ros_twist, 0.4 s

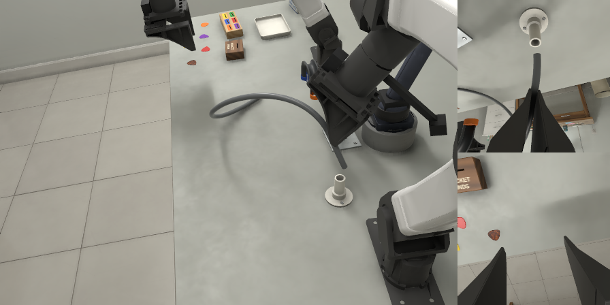R 398 -297 120, -4 -2 -100, -9 100 -1, 75. L 133 138 131, 53 -15 -83, 50 85 16, 8. Camera 252 627 570, 9 -74 -67, -99 1 -13

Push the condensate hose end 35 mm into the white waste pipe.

right_twist: {linear: {x: 0.000, y: 0.000, z: 0.000}, angular: {x: 0.00, y: 0.00, z: 0.00}}
right_gripper: {position: 0.075}
left_twist: {linear: {x: -0.066, y: 0.011, z: 0.008}, angular: {x: -0.58, y: -0.29, z: 0.00}}
left_gripper: {position: 0.000}
